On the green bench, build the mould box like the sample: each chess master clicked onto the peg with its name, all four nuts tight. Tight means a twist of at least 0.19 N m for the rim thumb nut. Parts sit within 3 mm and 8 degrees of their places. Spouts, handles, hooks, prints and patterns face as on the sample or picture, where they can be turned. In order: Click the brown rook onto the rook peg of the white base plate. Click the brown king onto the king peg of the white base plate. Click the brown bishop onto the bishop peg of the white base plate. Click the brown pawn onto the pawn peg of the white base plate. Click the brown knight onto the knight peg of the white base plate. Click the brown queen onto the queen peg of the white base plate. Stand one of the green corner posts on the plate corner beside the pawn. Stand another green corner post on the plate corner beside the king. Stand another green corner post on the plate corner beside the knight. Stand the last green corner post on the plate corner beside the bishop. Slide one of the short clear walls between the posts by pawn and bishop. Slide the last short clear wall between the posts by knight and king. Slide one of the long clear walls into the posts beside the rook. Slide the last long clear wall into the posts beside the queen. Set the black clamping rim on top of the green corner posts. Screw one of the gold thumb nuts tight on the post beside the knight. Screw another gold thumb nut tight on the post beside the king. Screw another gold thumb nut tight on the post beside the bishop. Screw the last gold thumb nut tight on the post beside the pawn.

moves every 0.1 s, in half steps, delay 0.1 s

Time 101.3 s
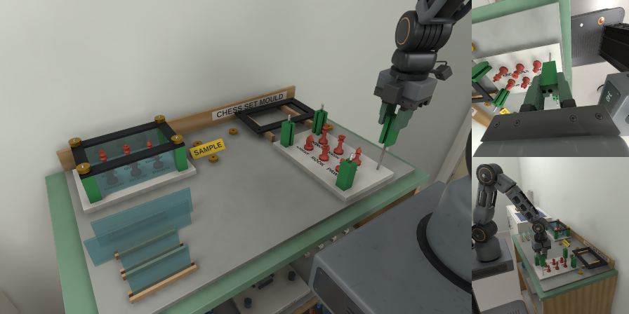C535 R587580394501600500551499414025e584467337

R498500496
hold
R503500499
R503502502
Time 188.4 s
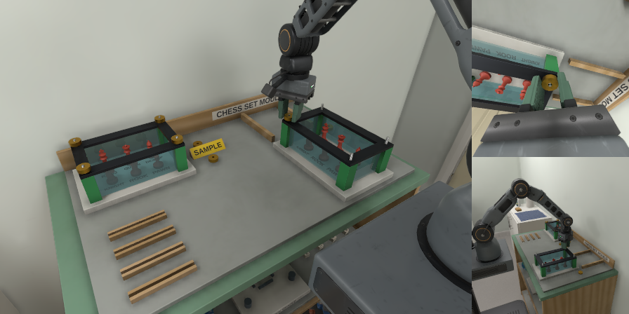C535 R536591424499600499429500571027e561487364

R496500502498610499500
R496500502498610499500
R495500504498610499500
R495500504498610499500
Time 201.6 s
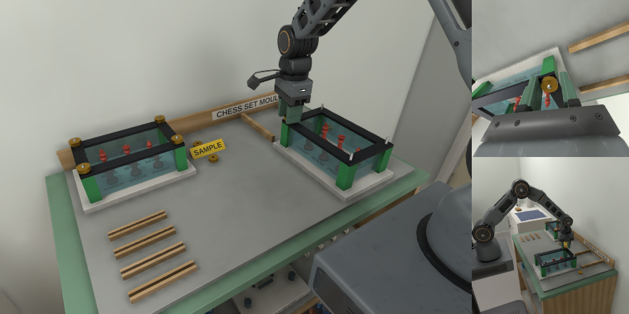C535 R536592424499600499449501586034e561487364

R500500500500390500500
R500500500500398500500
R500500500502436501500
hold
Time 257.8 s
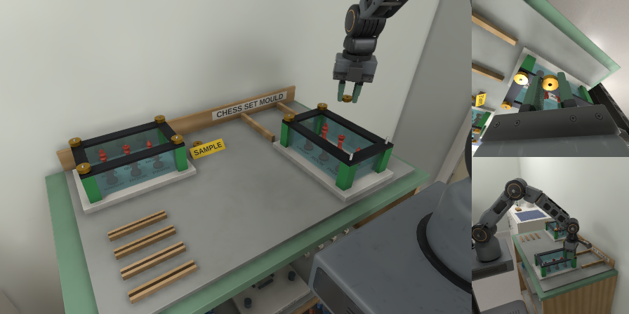C535 R577584433500600500599500489027e580482364

R510494464500420500500
R510498464499420497500
R512500465501420498500
R512500465500420500500
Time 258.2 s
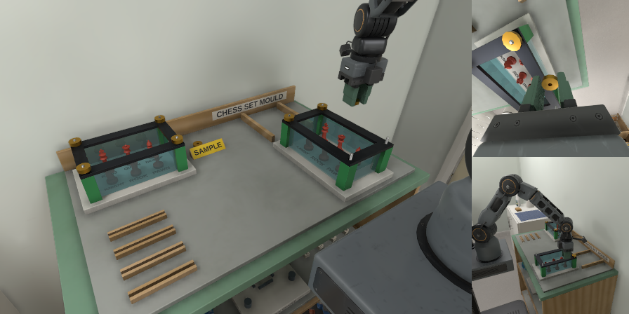C535 R579583425500600500588500548027e581478359

R510498464500422500500
R510500464500422500500
R510500464498420499500
R509500466501420498500
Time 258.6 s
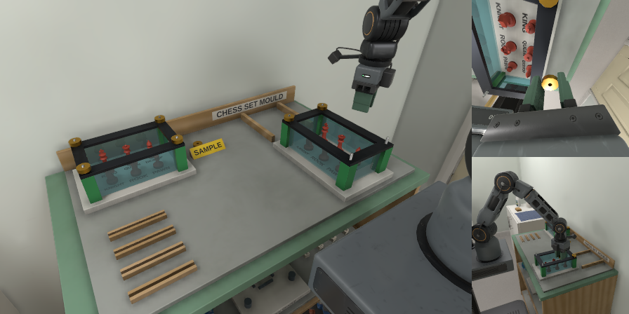C535 R581583417499600500546500589027e582475354

R510500464501420498500
R510500464500420500500
R510500464500420500500
R510500464500422500500
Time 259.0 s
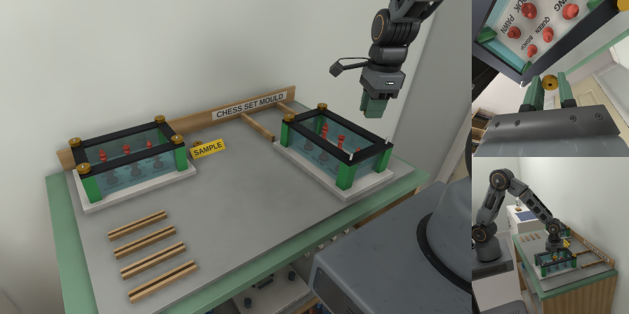C535 R583583410500600500486500599027e583472349

R510500464500422500500
R510500464498420499500
R510500464501420498500
R512500465501422498500
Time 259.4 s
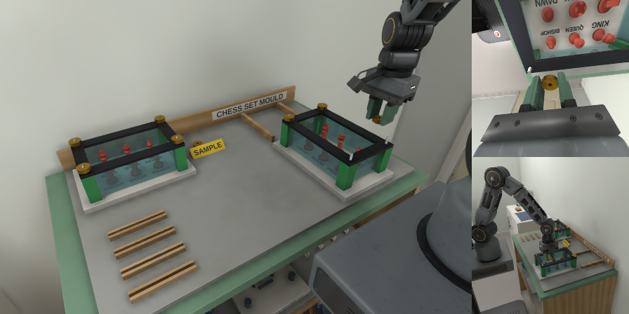C535 R585582402500600500433500574027e584469343

R510500469500428500500
R507500474500440500500
R504500482500456500500
R504500490500478500500
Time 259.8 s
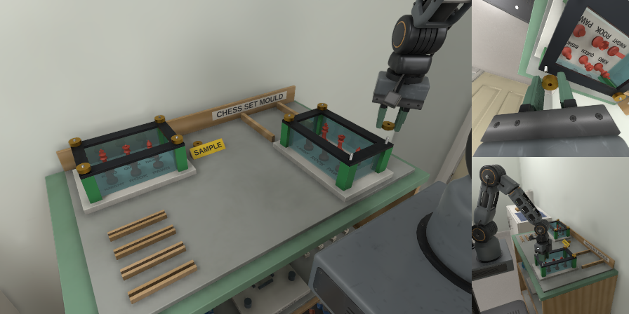C535 R587583395500600500405500533027e585468340

R501500498500494500500
hold
hold
R500504500
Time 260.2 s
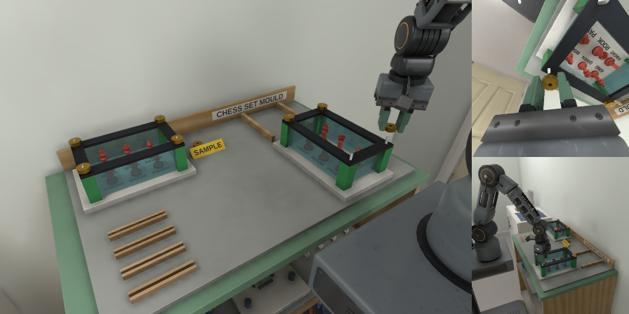C535 R587583394500600500404500527027e585468339

R500510500
R501512498
R502512501
R502512501
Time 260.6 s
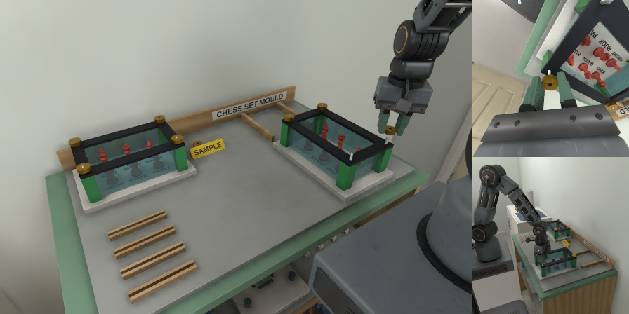C535 R588585394500600500404500527027e585468341

R500512500
R499510497
R498508496
R498508499
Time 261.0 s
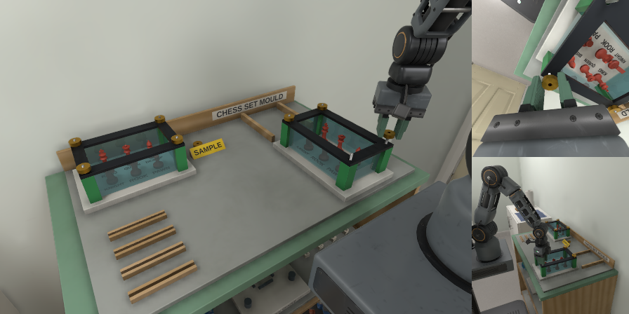C535 R588587394500600500404500527027e585469343

R500512500
hold
hold
R500504500
R500496500
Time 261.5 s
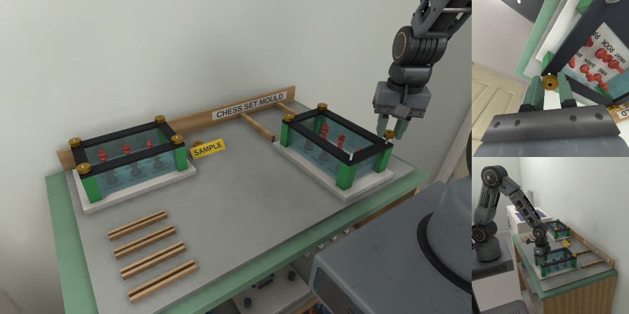C535 R588587394500600500404500527027e585469343

R502494501
R501494503
R501498503
hold
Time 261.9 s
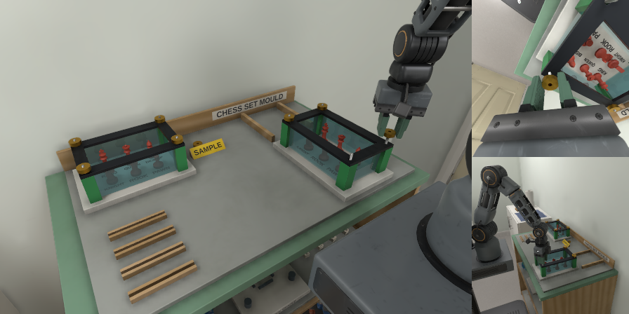C535 R588586395500600500404500527027e585469342

R498504499
R499508497
R499510497
R500510500
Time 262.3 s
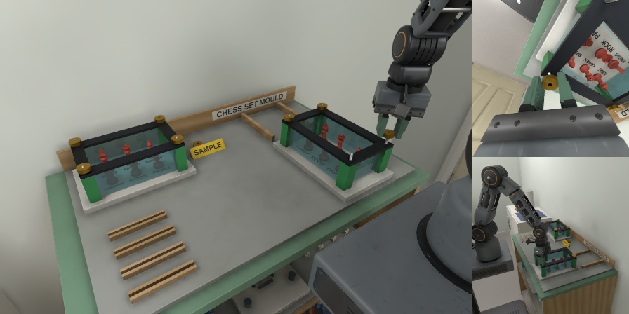C535 R588587394500600500404500527027e585469343

hold
hold
R500502500
R500496500
R502494501
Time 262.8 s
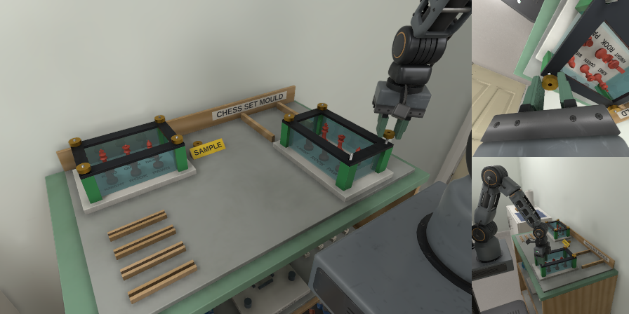C535 R588587394500600500404500527027e585469343

R504494500
R503498502
R500502500
R498504499
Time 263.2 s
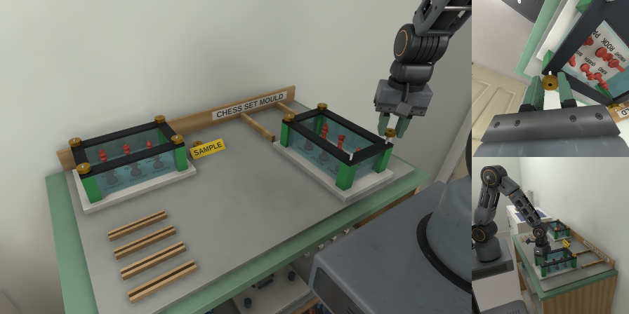C535 R588586395500600500404500527027e585469342

R499506497
R501508498
R500510500
hold
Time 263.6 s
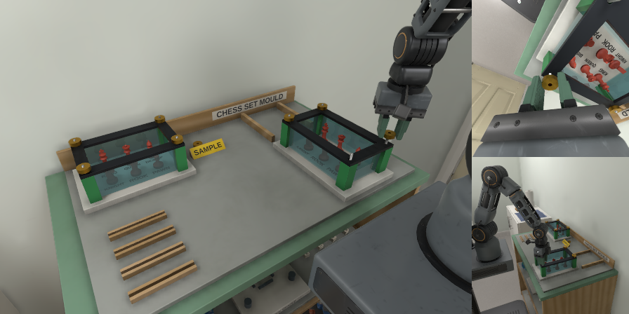C535 R588588394500600500404500527027e585469344

hold
hold
R500504500
R500508500
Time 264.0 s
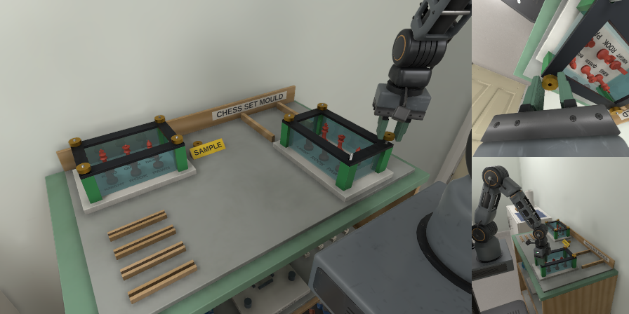C535 R588589394500600500404500527027e585470344

R500508500
R500508500
hold
hold
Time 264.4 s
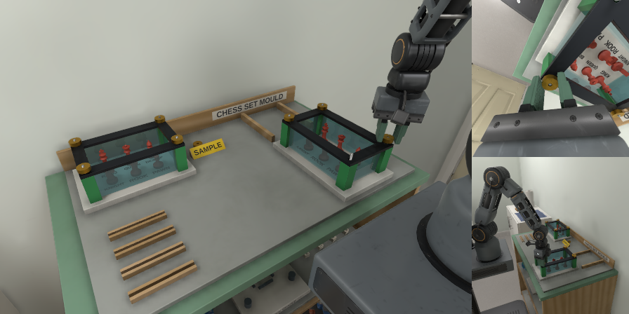C535 R588590394500600500404500527027e585470346

hold
R500500500500546500505
R500500500499592502500
R500500500499608502500
